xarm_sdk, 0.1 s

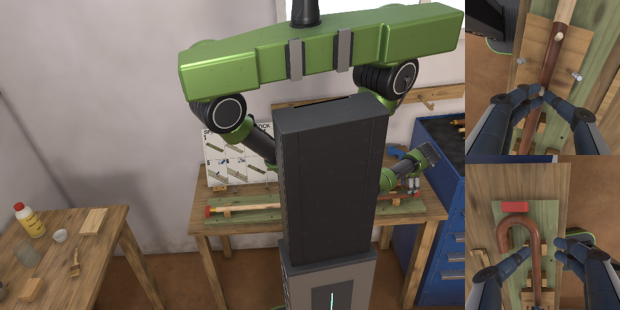R 267 -485 116, 0 0 -100, -100 9 0, 35, tips 0 -27 145, 12 26 146, -12 26 146. L 326 -268 76, -6 2 -100, 100 0 -6, 0, tips 0 9 146, 12 -11 147, -12 -6 145. Base. Camera -699 213 1171, 80 -1 -60, -12 -98 -15
right.set_servo_cartesian([266.8, -485.1, 115.7, -179.9, 0.3, -95.2])
right.set_gripper_position(237)
right.move_thumb(0.0, -26.6, 145.2)
right.move_index(11.5, 25.5, 146.3)
right.move_middle(-11.5, 25.8, 146.2)
left.set_servo_cartesian([325.9, -268.1, 75.8, -176.4, -1.0, 89.9])
left.set_gripper_position(1)
left.move_thumb(0.0, 8.9, 145.7)
left.move_index(11.5, -10.7, 147.4)
left.move_middle(-11.5, -6.1, 145.3)
base.move(0.0, 0.0, 0.0)

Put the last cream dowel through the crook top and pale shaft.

right.set_servo_cartesian([268.4, -484.8, 116.3, -180.1, -0.1, -94.5])
right.set_gripper_position(238)
right.move_thumb(0.0, -26.4, 145.1)
right.move_index(11.5, 26.1, 146.1)
right.move_middle(-11.5, 26.0, 146.1)
left.set_servo_cartesian([326.1, -267.8, 75.9, -176.4, -1.0, 89.9])
left.set_gripper_position(51)
left.move_thumb(0.0, 13.4, 145.7)
left.move_index(11.5, -14.1, 147.4)
left.move_middle(-11.5, -10.7, 145.3)
base.move(0.0, 0.1, 0.0)
